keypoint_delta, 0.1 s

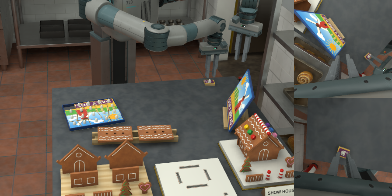R 339 996 1872, 0 100 0, -98 0 -22, 22. L 426 810 1683, 0 100 0, -81 0 58, 22. Base. Camera 1048, 2 52 85, 100 -3 0

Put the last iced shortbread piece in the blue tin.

R500504499 L500500500500500500500500500 B500500500
